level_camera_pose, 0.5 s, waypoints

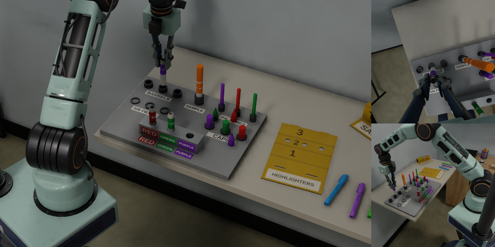R -63 1130 1519, 1 100 1, 89 0 -45, 18. Base. Camera 1270, 0 67 74, 100 0 0
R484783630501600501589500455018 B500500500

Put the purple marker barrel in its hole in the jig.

R500777583500600501589500455008
